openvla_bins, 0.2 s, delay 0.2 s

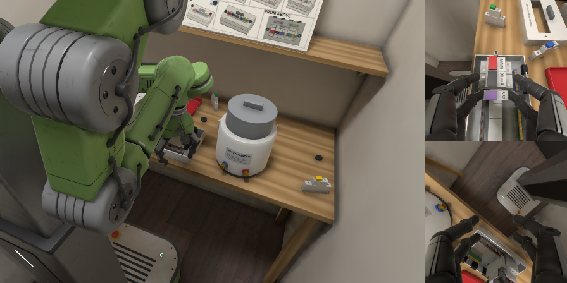R -107 35 720, -9 73 68, -91 23 -36, 58, tips 19 -37 147, 18 37 146, -18 38 147, -18 -37 146. L -201 -85 882, -63 40 67, 36 -62 70, 58, tips 18 37 146, 18 -36 147, -18 -28 149, -18 28 150. Base. Camera 1442, 8 -73 -68

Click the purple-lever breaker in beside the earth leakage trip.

128 128 128 128 128 128 116 128 128 128 128 128 128 128 128 128 128 128 128 126 129 130 128 129 127 117 128 128 128 128 128 128 128 128 128 128 128 128 128 128 128
